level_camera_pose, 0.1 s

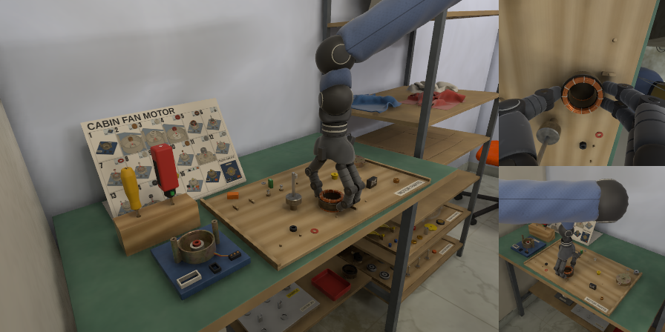R 193 408 717, 0 100 -1, 59 -1 -81, 64, tips 0 -44 173, 15 43 175, -15 42 174. Base. Camera 445, -3 39 92, 100 7 0
R548602429500600499559499419064t500500500i500500500m500500500 B500500500

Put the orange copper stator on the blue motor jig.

R548599429500600499559500419049t500514497i500490498m500491499
